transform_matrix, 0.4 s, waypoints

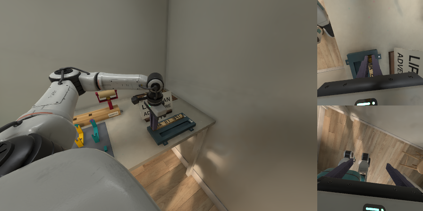R 273 -182 226, 0 0 -100, 0 -100 0, 128. L 402 374 47, 3 11 -99, 23 97 12, 13. Base. Head 45 34. Camera 132 63 456, 58 59 -56, 71 -70 0
right matrix: 1.000 -0.001 -0.002 0.273 -0.001 -1.000 0.000 -0.182 -0.002 0.000 -1.000 0.226; gripper: 0.128
left matrix: -0.973 0.230 0.031 0.402 0.232 0.966 0.114 0.374 -0.004 0.118 -0.993 0.047; gripper: 0.013
base: 0.000 0.000 0.000
head: 0.791 0.590

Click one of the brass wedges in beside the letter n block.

left matrix: -0.973 0.232 -0.001 0.402 0.232 0.973 0.002 0.378 0.002 0.002 -1.000 0.039; gripper: 0.000
head: 0.789 0.589
